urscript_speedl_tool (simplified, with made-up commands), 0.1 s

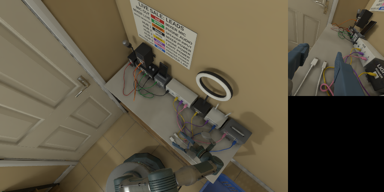R 87 1108 168, -61 33 72, 74 -11 67, 69. Base. Camera 2046, -13 92 37, 99 14 0

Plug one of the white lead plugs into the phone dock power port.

speedl(in_tool([-0.077, -0.028, 0.072, 0.11, -0.03, -0.05]), a=5)
rq_move(134)
set_base([0.000, 0.000, 0.00])
